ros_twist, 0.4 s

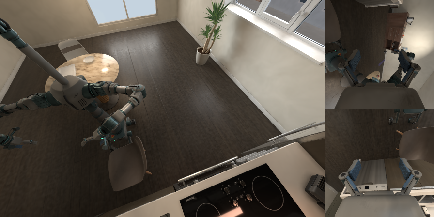R 310 -390 1120, 0 0 -100, 0 100 0, 96. L 479 176 1252, 22 -80 -56, 9 -55 83, 96. Base. Camera 748 604 1948, -50 9 -86, 24 97 -4

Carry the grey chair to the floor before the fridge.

right_twist: {linear: {x: 0.000, y: 0.002, z: 0.001}, angular: {x: 0.00, y: 0.00, z: 0.00}}
right_gripper: {position: 0.096}
left_twist: {linear: {x: 0.002, y: 0.338, z: -0.047}, angular: {x: 1.06, y: -0.42, z: 0.16}}
left_gripper: {position: 0.096}
cmd_vel: {linear: {x: 0.000, y: 0.000}, angular: {z: 0.000}}
